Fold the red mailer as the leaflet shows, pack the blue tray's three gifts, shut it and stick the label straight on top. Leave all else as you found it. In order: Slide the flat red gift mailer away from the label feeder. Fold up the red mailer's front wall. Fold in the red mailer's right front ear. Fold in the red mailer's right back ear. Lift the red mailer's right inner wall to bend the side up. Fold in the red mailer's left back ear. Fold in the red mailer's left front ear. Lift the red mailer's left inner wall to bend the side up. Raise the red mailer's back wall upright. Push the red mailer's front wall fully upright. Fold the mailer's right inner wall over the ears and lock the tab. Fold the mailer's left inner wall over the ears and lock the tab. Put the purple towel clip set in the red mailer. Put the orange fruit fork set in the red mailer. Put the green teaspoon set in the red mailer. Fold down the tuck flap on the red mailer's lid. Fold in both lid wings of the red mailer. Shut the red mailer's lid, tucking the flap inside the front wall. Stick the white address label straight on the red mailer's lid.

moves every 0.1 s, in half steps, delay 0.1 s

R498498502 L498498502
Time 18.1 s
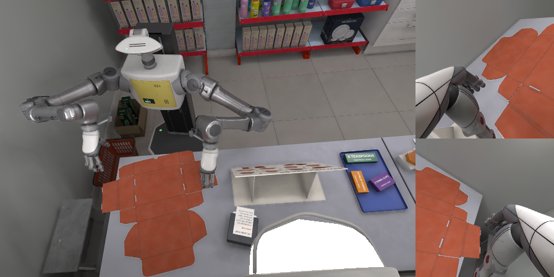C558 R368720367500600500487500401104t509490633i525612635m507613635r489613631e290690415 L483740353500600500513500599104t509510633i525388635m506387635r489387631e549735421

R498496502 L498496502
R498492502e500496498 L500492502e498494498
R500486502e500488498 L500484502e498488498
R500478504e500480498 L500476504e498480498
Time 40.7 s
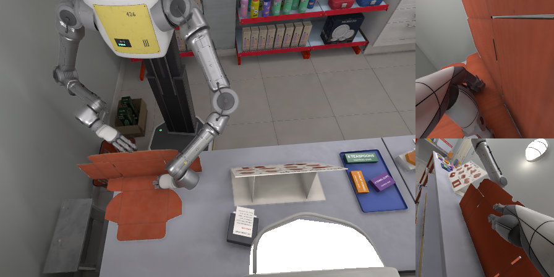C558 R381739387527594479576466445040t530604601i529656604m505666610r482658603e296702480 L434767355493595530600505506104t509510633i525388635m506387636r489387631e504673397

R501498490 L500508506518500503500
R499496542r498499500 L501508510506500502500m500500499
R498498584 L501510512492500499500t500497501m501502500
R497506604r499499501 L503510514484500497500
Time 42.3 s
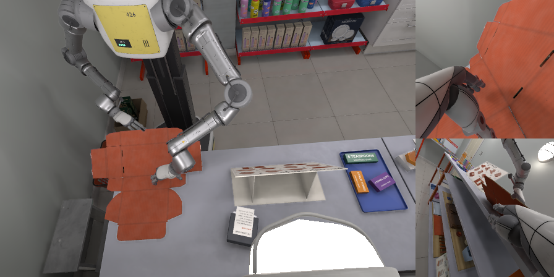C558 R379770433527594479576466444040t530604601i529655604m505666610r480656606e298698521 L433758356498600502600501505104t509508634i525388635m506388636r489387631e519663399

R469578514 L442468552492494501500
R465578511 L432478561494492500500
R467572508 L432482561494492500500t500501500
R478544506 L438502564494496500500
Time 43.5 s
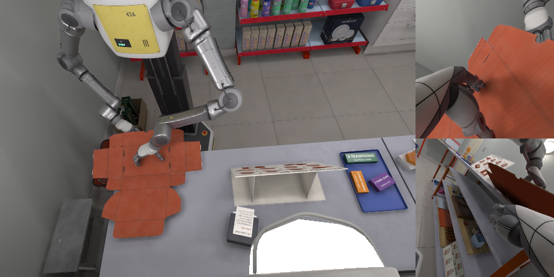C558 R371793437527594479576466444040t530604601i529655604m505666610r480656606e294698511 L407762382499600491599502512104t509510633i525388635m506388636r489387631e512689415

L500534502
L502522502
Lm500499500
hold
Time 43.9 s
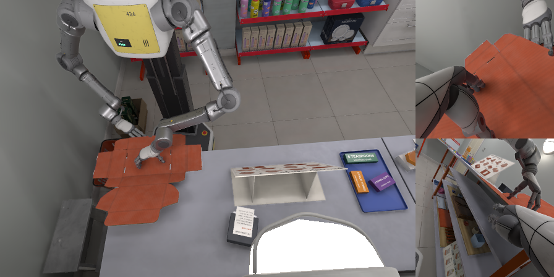C558 R371793437527594479576466444040t530604601i529656604m505666610r480656606e294698511 L406768382498599490599504511104t509511633i525388635m506388635r489387631e510691417

Lm500499500
Lt500498501
Lm500498501
R510486499500498500500
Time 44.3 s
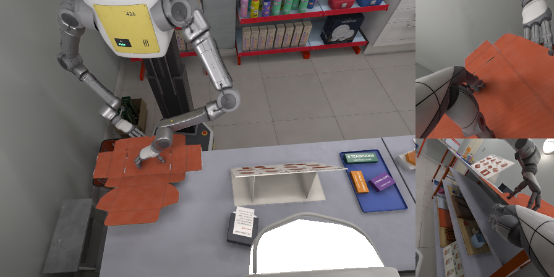C558 R371793437527594479576466444040t530604601i529656604m505666610r480656606e294699510 L406768382498599490599503511104t509511633i525387635m506388635r489387631e510691417

R526464494502496502500 Lt500498501
R534442496504492506500r500501498
R526430506507490510500r500501498e508496533 Lt500497501
R512426501507490512500r501501498 Lm500497501
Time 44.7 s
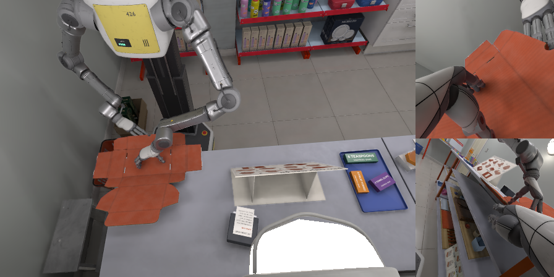C558 R375785437525595483579469447040t530604601i529655604m505666610r481655607e295699513 L406768382497599490599504511104t509511633i525387635m506388635r489387631e510691417

R503426486507490514500r501502497
R497430464507490516500r500503496
R494438448509490515500 Lt500497501
R494450436509490515500r498505494 Lm501497500
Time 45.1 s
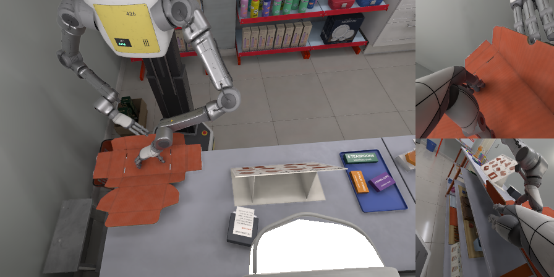C558 R375771433516598490585481451040t530604601i529655604m505666610r483653609e294698513 L406768382498599490599504511104t509511633i525387635m506388636r489387631e510691417

R495462428507490516500r497506493
R495476428507490516500r495508492 L502512504
R495488430507490514500r494508491 Lm502498500
R496496448505494510500r494507492
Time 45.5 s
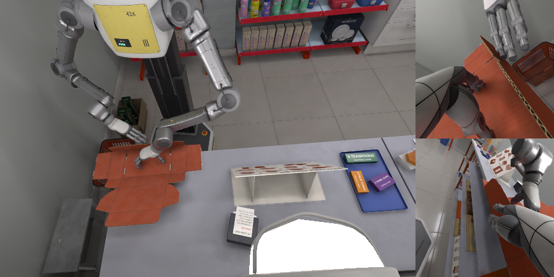C558 R373765420505600497590494457040t530604601i529655604m505666610r486655607e291698495 L406768382498599490599503512104t509510633i525387635m506387635r489387631e510691417

R498498478502500504500r493504494
R501500518498506496500r493503497
R506504552493510488500r492502498
R505514576493512482500r492501499 Lm502499501
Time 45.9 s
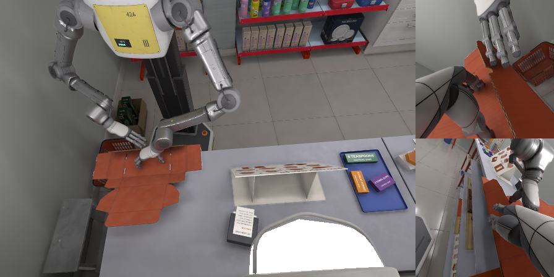C558 R373765418504600497591495458040t530604601i529656604m505666610r482661600e290698489 L406768382498599490599503512104t509510633i525387635m506387635r489387631e510691417

R500530588491512481500r494498502
R481530574493506486500r497497503
R453516547498496496500r500497504
R425498519502486506500r504498503
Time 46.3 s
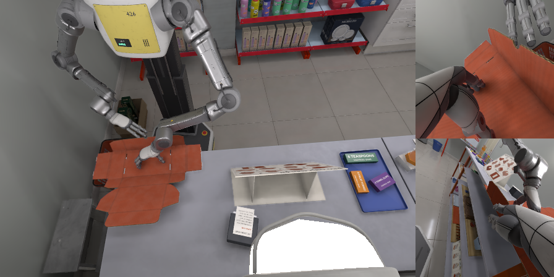C558 R372770434515598491587483454040t530604601i529656604m505666610r476659602e290695509 L407768382498599490599503512104t509510633i525387635m506386635r489387631e510691417

R408488504505480512500r505498503e416420446
R400482497507478514500e417408432 Lm502500500
R398478497507478514500 Lm502500500
R397476491507478516500 Lm502501500
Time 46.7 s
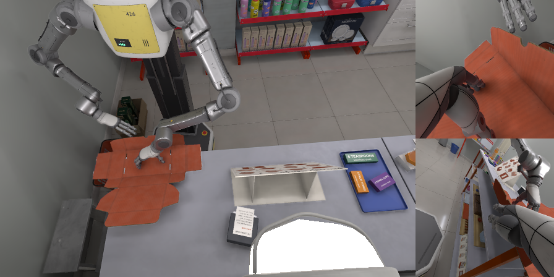C558 R352767435508600495594491466040t530604601i529656604m505666610r481657605e274680500 L406768382498599490599503512104t509510633i525387635m507386635r489387631e510691417

R400476479507478518500
R404476469507480518500
R407474460505482518500
R409474458505484518500 Lm501501501
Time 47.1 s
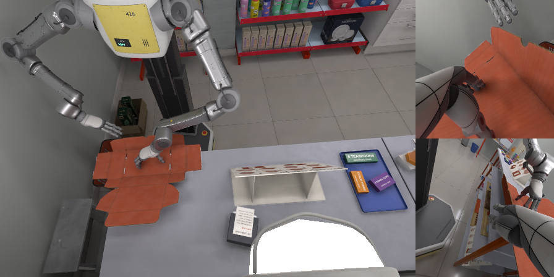C558 R331763430497600499598503481040t530604601i529655604m505666610r481657605e263660486 L406768382498599490599503512104t509510633i525387635m507386635r489387631e510691417

R411476458505484518500 Lm501502501
R432480469503486514500
R469488484 Lt500497501
hold
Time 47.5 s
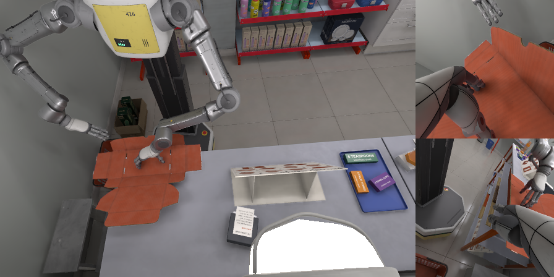C558 R314759423487599500599513491040t530604601i529655604m505666610r481657605e260649477 L406768382498599490599503512104t509511633i525387635m507386635r489387631e510691417

Lm501502502
hold
Lm501503502
Lt500497501
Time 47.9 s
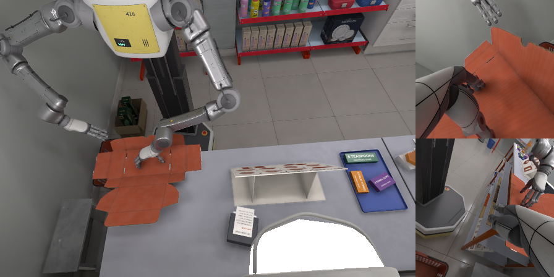C558 R314758423486599501599514491040t530604601i529655604m505666610r481657605e259648476 L406768382498599490599504512104t509510633i525387635m507386636r489387631e510691417

R502500500 Lm500503501
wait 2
R502498500
hold
Lm500503500
hold
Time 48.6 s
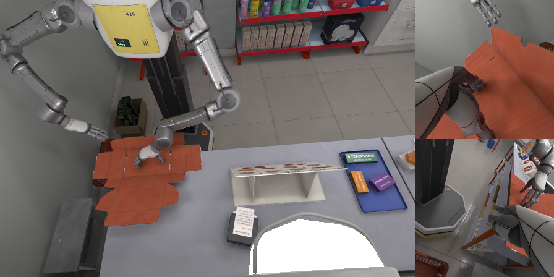C558 R314759422486599501599514491040t530604601i529656604m505666610r481657605e260648476 L406768382498599490599504511104t509510633i525387635m507387636r489387631e510691417

R504498502 Lm500504500
R512502501500496504500
R520510503501492508500 Lt501496501m500504501
R524532502
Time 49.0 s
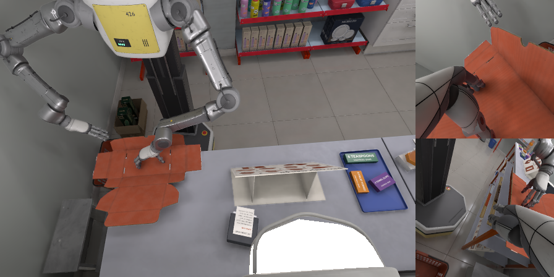C558 R315759423485599501599515493040t530604601i529655604m505666610r481657605e260649476 L406768382498599490599503511104t509511633i525387635m506387635r489387631e510691417

R526548500
R540538497 Lm500505502
R553512490
R543486463500498502500
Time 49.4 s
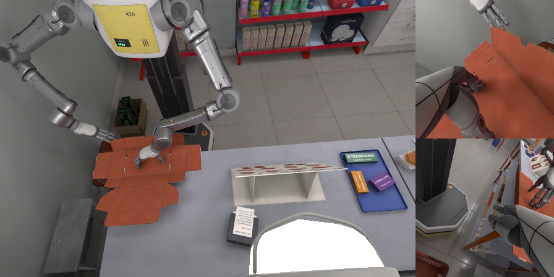C558 R322767422483599501598517495040t530604601i529655604m505666610r481657605e263658474 L406768382498599490599503511104t509511633i525387635m506387635r489387631e510691417

R527470432500496500500
R528460420500494500500 Lt501495501
R543458425500492500500
R561464432500492500500 Lt501494502m501505501
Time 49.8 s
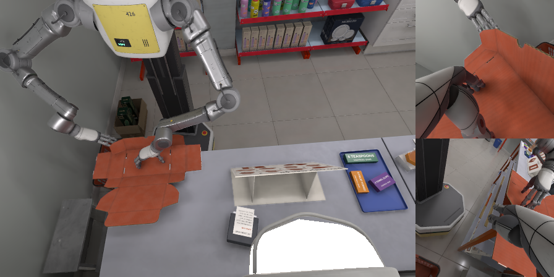C558 R329761409482598500598518498040t530604601i529655604m505666610r482656606e266661465 L406768382498599490599503511104t509511632i525387635m506387635r489387631e510691417

R572478443500494500500
R580496464r499501499
R581512484m498502498 Lt501494502
R569520509i500497503
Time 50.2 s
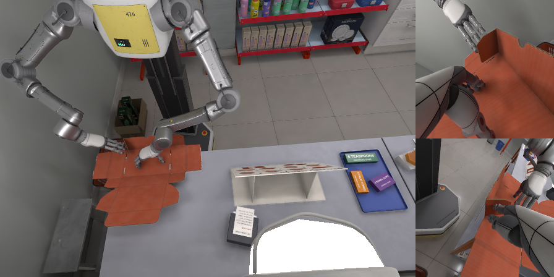C558 R344758398482598500598518502039t530604601i528655606m505665611r481657605e273665453 L406768382498599490599503511104t509511633i525388635m507387635r489387631e510691417

R548522523i500497502 Lt501494502
R507506514i501498501
R472488496i501502497
R445476488i501503496 Lm500506501
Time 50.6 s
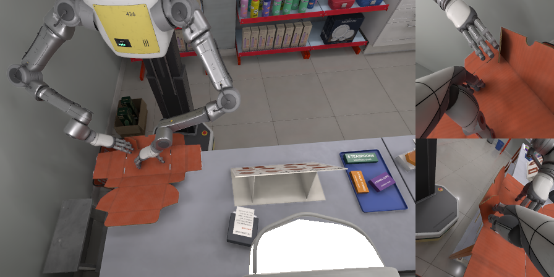C558 R350760400482598500598518502038t530604601i528652607m504666610r481657605e277672451 L406768382498599490599503511104t509510633i525387635m507387635r489387631e510691417

R429478495
R417490516500502500500i501502498
R414504534500504500500i500501500m501500500
R430508525500506500500i500500501 Lm500506502
